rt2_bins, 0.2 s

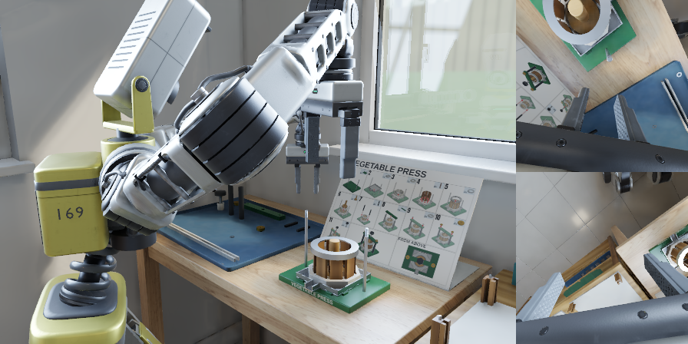R 330 -301 404, 0 0 -100, 0 100 0, 110. L 496 159 229, 1 -1 -100, -91 42 -1, 36. Base. Camera 42 -881 535, 28 93 -22, 96 -29 -2

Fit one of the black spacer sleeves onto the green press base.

0 128 128 128 128 128 128 0 122 165 132 128 129 133 172 128 128 128
